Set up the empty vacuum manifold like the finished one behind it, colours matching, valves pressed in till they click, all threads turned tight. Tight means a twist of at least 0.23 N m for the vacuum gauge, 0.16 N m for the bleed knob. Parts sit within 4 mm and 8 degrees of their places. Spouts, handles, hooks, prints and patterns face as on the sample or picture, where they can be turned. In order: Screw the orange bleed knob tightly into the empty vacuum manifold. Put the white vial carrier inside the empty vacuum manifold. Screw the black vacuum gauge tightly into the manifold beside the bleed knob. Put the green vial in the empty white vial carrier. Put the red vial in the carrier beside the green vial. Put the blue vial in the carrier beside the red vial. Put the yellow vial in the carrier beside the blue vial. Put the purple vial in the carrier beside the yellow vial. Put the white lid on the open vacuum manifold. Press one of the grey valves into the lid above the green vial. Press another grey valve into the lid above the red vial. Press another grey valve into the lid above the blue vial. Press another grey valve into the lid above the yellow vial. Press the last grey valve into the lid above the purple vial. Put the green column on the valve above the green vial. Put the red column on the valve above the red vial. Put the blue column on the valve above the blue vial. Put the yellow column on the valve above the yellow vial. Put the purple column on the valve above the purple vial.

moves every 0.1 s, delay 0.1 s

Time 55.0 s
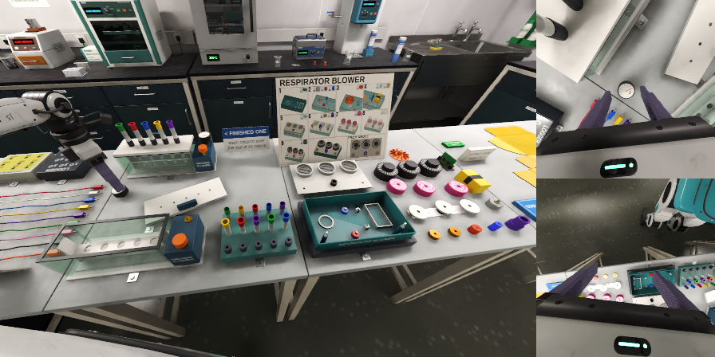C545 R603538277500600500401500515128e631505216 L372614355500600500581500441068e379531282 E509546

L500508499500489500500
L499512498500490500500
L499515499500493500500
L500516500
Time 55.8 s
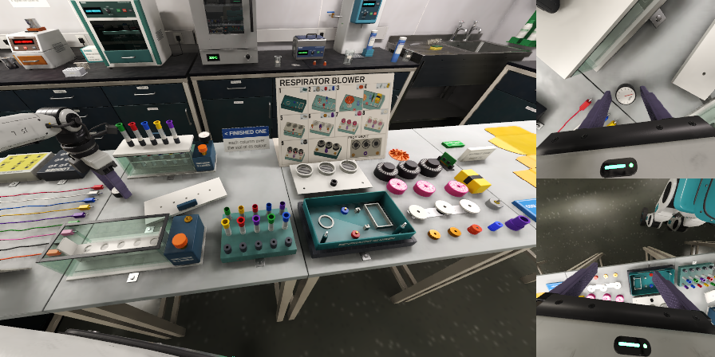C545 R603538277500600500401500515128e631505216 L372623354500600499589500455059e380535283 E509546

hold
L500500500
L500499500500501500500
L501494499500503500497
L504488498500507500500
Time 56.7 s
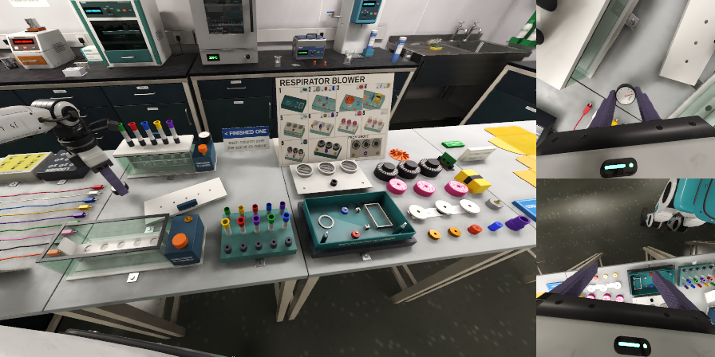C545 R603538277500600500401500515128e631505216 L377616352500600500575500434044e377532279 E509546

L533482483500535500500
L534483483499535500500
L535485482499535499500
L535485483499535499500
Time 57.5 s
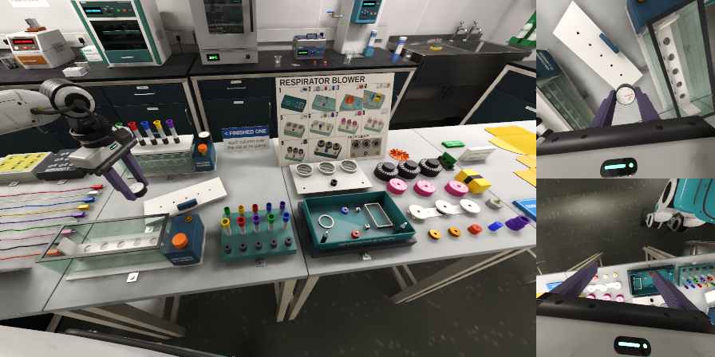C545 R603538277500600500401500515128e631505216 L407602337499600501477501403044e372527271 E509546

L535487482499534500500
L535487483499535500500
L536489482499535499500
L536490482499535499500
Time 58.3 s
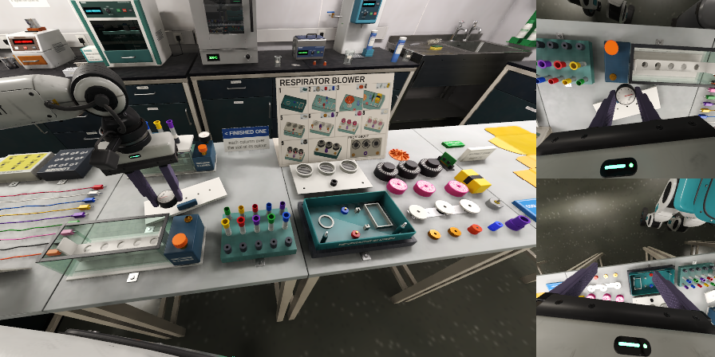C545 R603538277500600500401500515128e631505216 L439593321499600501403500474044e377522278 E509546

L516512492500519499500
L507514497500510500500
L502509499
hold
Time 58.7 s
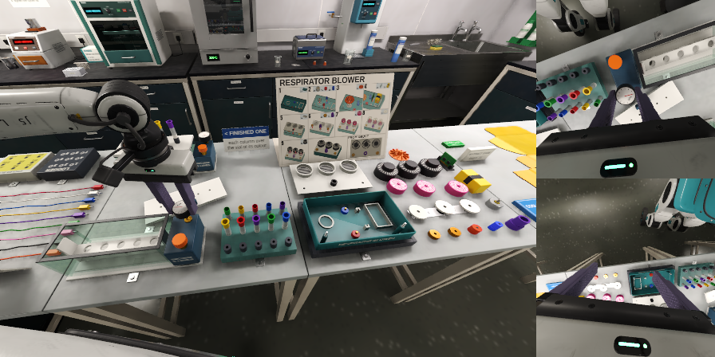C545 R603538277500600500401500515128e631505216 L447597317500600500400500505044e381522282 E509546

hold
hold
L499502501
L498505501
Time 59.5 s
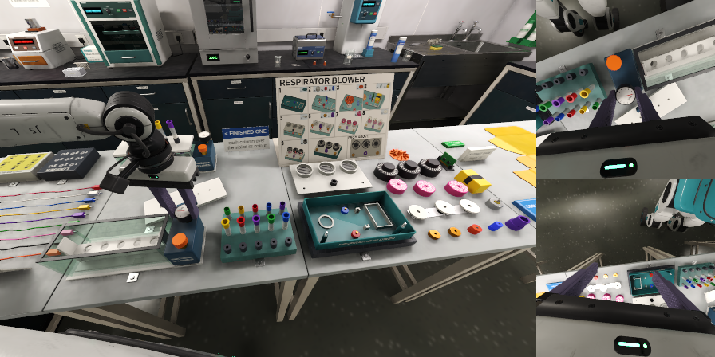C545 R603538277500600500401500515128e631505216 L446601317500600500400500505044e381523282 E509546

hold
hold
L500500500500500500509
hold
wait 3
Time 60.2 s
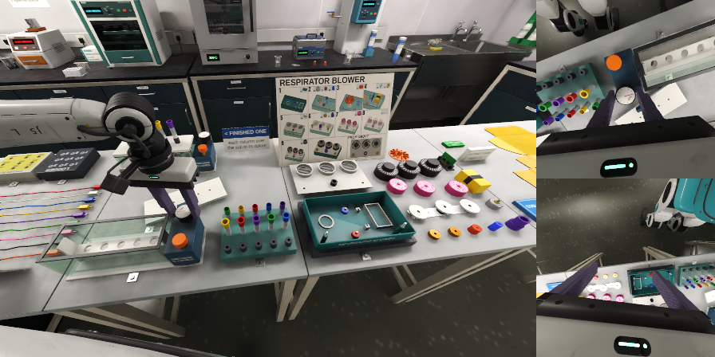C545 R603538277500600500401500515128e631505216 L446601317500600500400500505053e381523282 E509546

hold
L500500500500488500500
L500500500500466500500
L500500500500451500500e500499500
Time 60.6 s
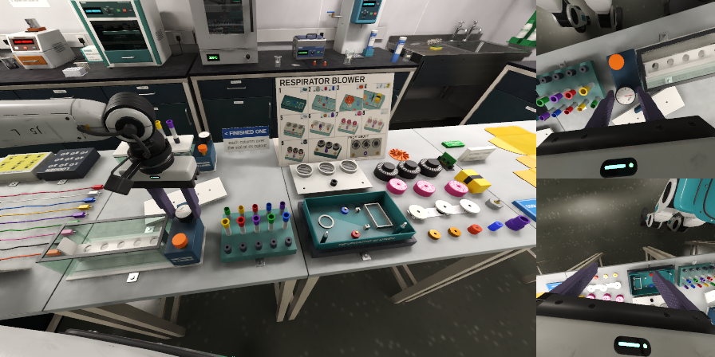C545 R603538277500600500401500515128e631505216 L446601317500600500400500490053e381523282 E509546

L500500500500446500500
L500500500500446500500e499497499
L500500500500446500500
L500500500500446500500
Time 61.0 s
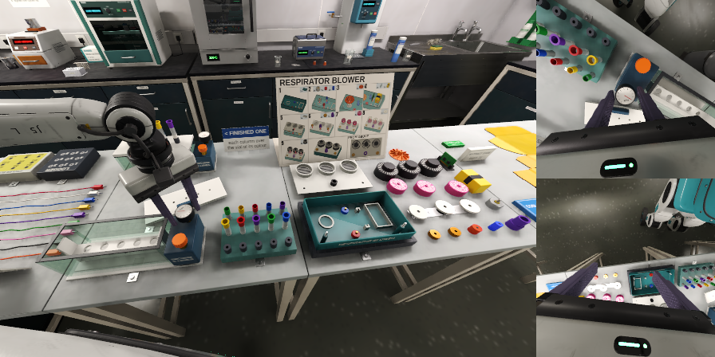C545 R603538277500600500401500515128e631505216 L446601317499600500438500422053e381523283 E509546

L500500500500446500500e499497499
L499500500500445500500
L500500500500445500500
L500500500500446500500
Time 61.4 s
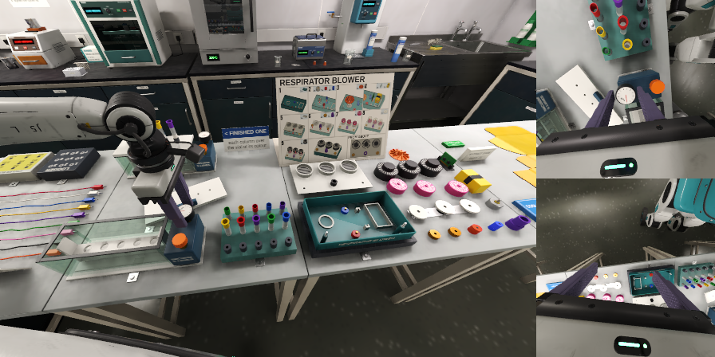C545 R603538277500600500401500515128e631505216 L446601317499600500516500401053e381522283 E509546

L500500500500446500500e499498499
L500500500500446500500
L500500500501446500500
L500500500500446500500e500497499
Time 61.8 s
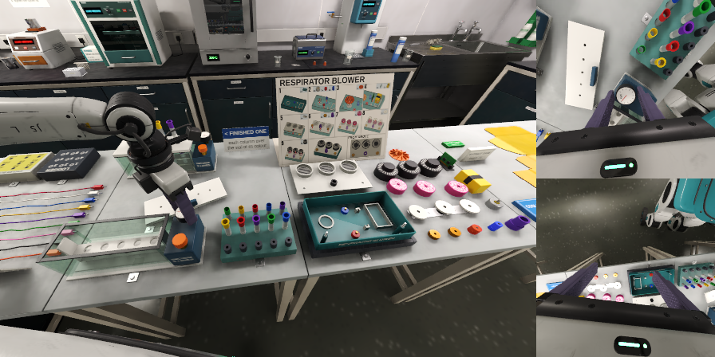C545 R603538277500600500401500515128e631505216 L446601317500600500583500444053e381522283 E509546

L500500500500445500500
L500500500500445500500
L500500500500446500500e501497500
L500500500500446500500
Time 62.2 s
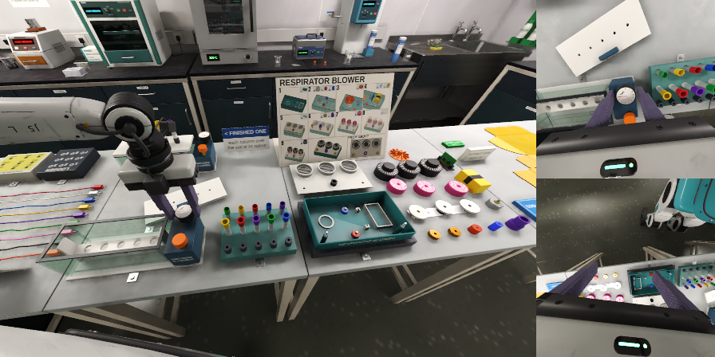C545 R603538277500600500401500515128e631505216 L446601317500600500597500524053e381521282 E509546

L500500500500446500500
L500500500500446500500
L500500500500446500500e503496501
L500500500499446500500
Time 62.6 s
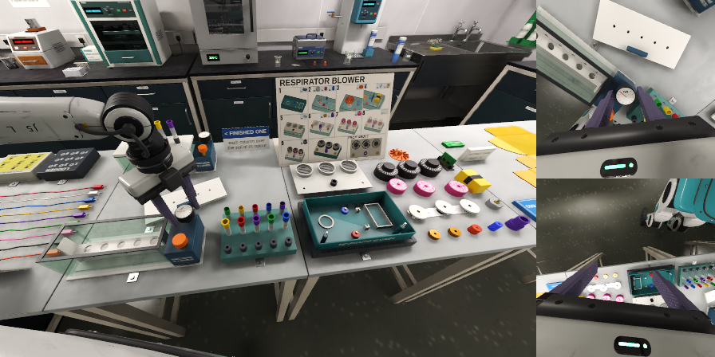C545 R603538277500600500401500515128e631505216 L446601317501600500549500587053e381521282 E509546

L500499500500446500500
L500500500500458500500
L500500500500479500500
hold
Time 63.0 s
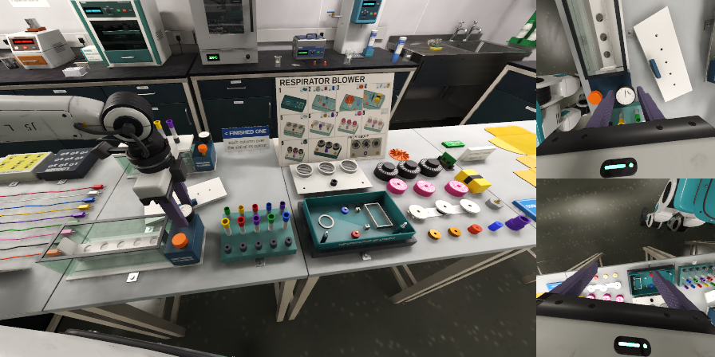C545 R603538277500600500401500515128e631505216 L446601317501600500483500599053e381520282 E509546

hold
L500500500500501500486
hold
hold
hold
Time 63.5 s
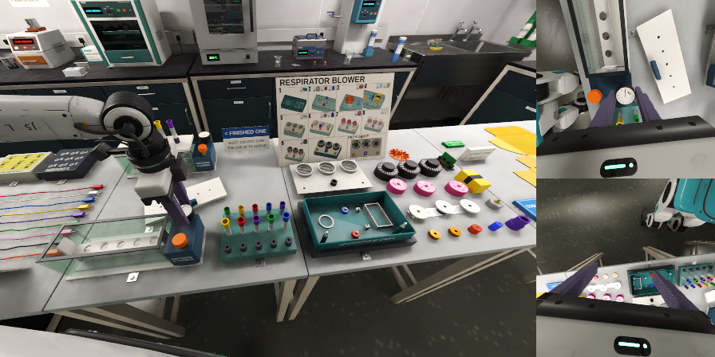C545 R603538277500600500401500515128e631505216 L446601317501600500482500598044e381520282 E509546

hold
hold
L500501500500512500493
L500501500500534500500e500499500
L500501500500550500500
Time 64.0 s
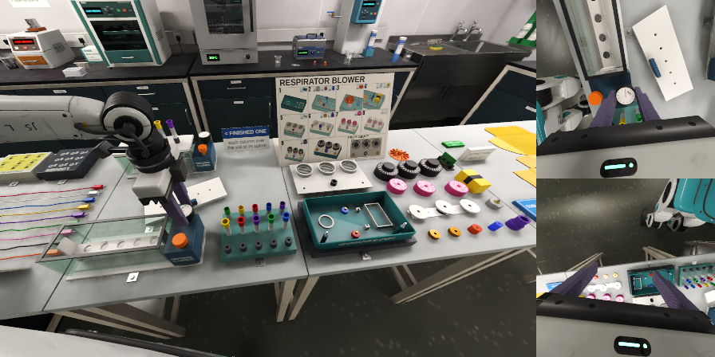C545 R603538277500600500401500515128e631505216 L446601317501600500496500600043e381520282 E509546

L500501500500555500504
L500501500500555500500
L500501500500555500500e501499501
L500501500500555500500
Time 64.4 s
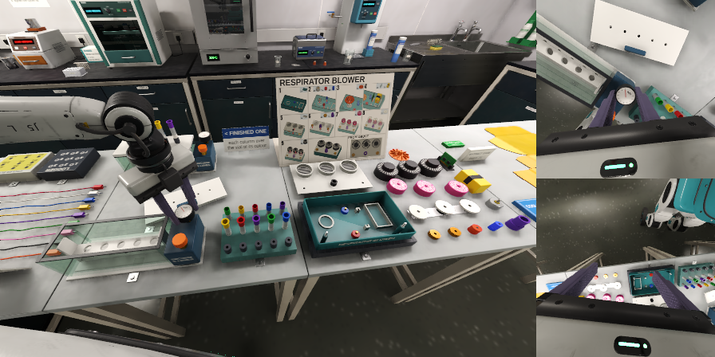C545 R603538277500600500401500515128e631505216 L446601317500600500570500571044e381521282 E509546

L500501500500555500500
L500501500500555500500
L499501500500555500500e500501500
L499501500500555500500
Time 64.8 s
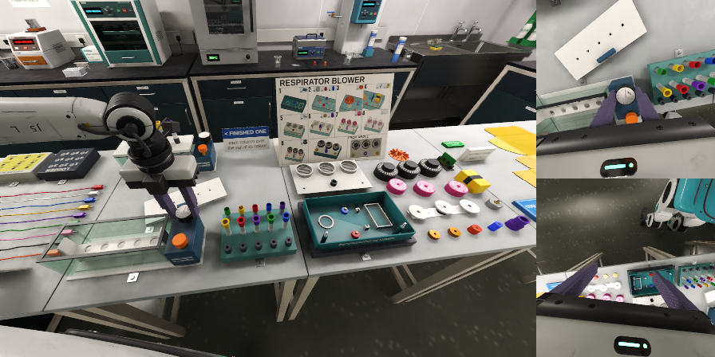C545 R603538277500600500401500515128e631505216 L446601317500600499600500496044e381521283 E509546

L499501500500555500500
L499501500500554500500e500500500
L499501500500554500500
L499501500500555500500
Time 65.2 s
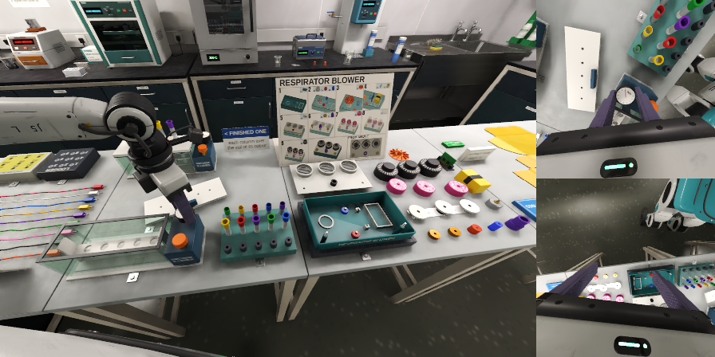C545 R603538277500600500401500515128e631505216 L446601317500600500564500424044e381521283 E509546

L499501500500555500500
L499501500500555500500e499500499
L499501500500555500500
L499501500500555500500
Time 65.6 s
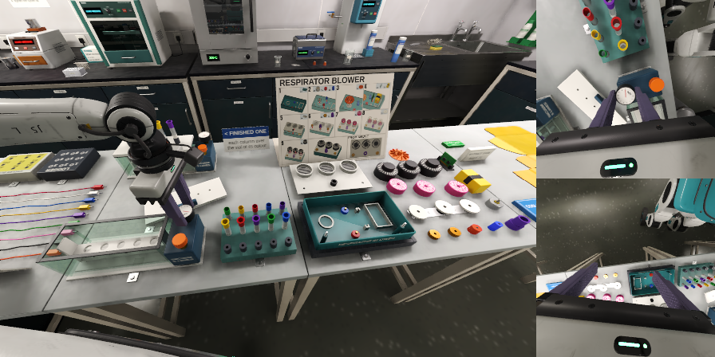C545 R603538277500600500401500515128e631505216 L446601317499600500486500401044e381522283 E509546

L499501500500555500500
L499501501500555500500e499500499
L499501501500555500500
L499501501500555500500
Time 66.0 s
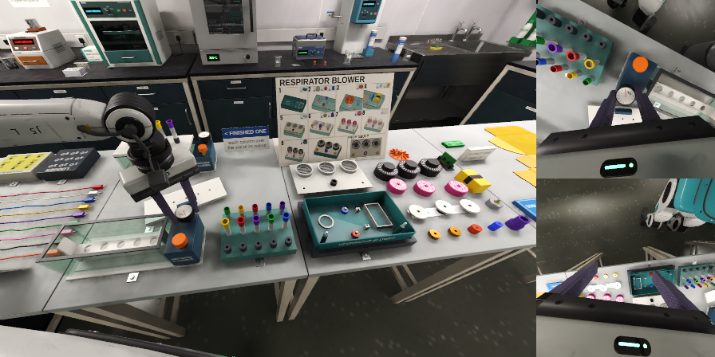C545 R603538277500600500401500515128e631505216 L446601317500600500418500443044e381523283 E509546

L499501501500555500500e499500499
L499501501500555500500
L500501501500555500500
L500501501500555500500
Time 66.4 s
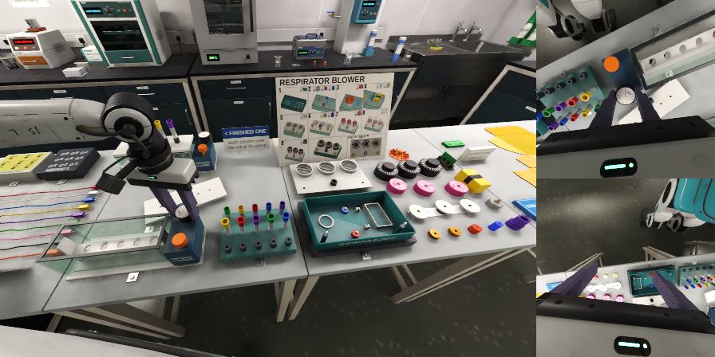C545 R603538277500600500401500515128e631505216 L446601317500600501403500523044e380523282 E509546

L500501501500555500500e500499500
L500501501500542500500
L500501501500520500500
hold
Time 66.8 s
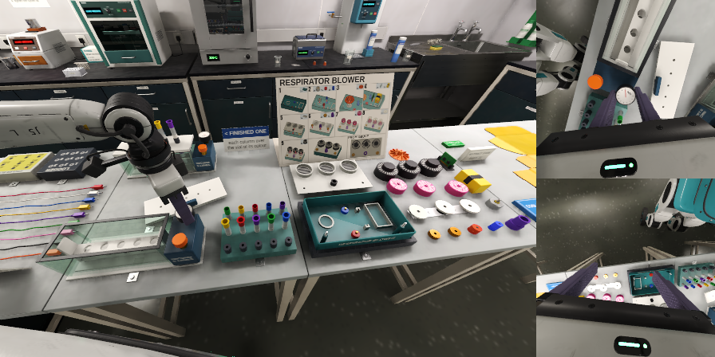C545 R603538277500600500401500515128e631505216 L446601317500600500439500579044e380523282 E509546

hold
L500501501500500500510
L500501501500500500509
hold
hold
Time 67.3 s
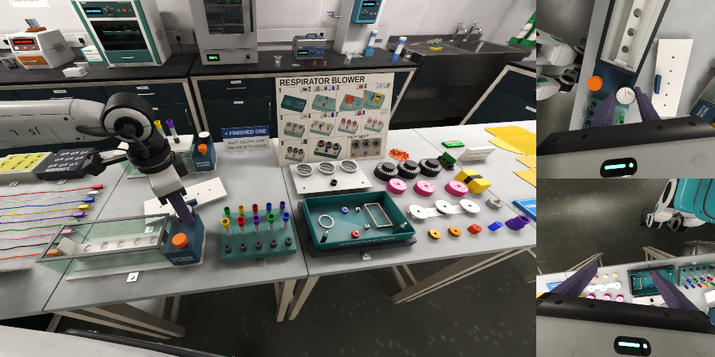C545 R603538277500600500401500515128e631505216 L446601317500600500441500581044e380524282 E509546

hold
hold
L500499499500496500500
L500499500500477500500
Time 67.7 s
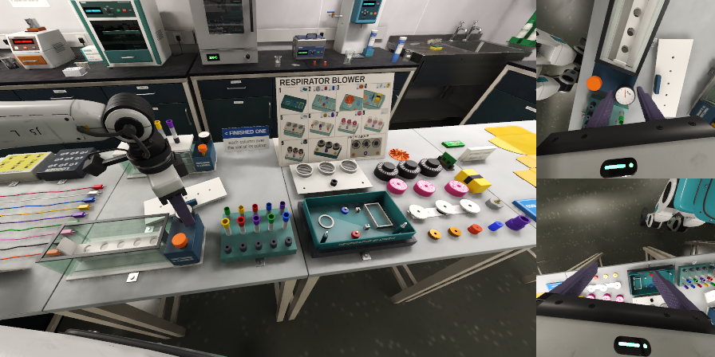C545 R603538277500600500401500515128e631505216 L446601318500600500440500580053e380524282 E509546

L500500500500456500500
L500500500500447500500e502496501
L500500500500445500500
L500500500500445500500
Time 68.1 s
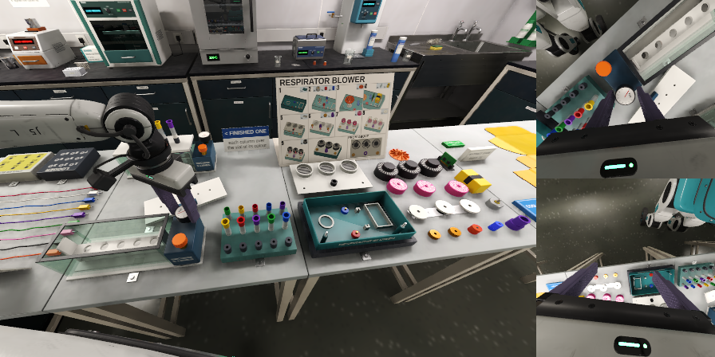C545 R603538277500600500401500515128e631505216 L446601318500600501404500528053e380523282 E509546

L500500500500445500500
L500500500500445500500
L500500500500445500500e500498500
L500500500500445500500
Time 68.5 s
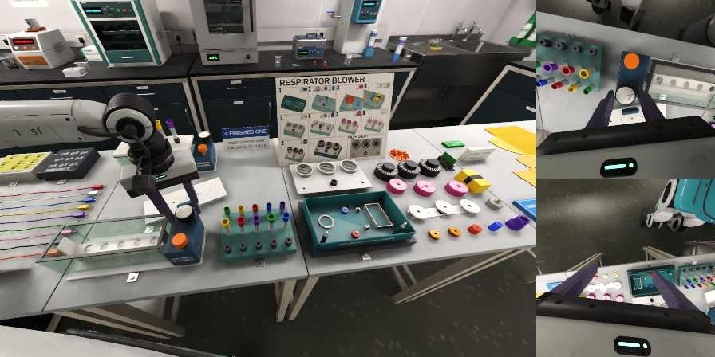C545 R603538277500600500401500515128e631505216 L446601317499600500415500447053e381523283 E509546

L500500500500445499500e500497499
L500500500500445499500
L500500500500445500500
L500500500500445500500
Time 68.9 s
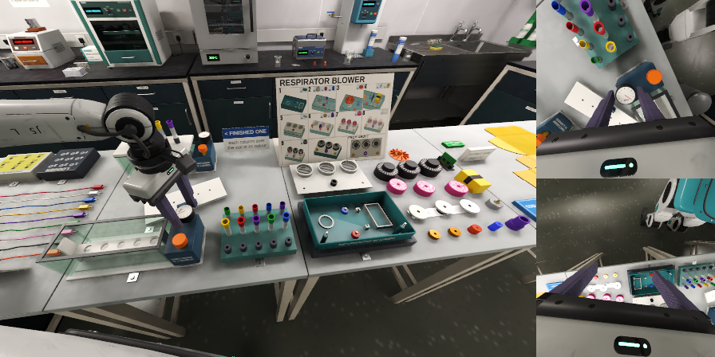C545 R603538277500600500401500515128e631505216 L446601318500600500482500402053e381522282 E509546

L500500500500445500500e501496500
L500500500500446500500
L500500500500446500500
L500500499500445500500
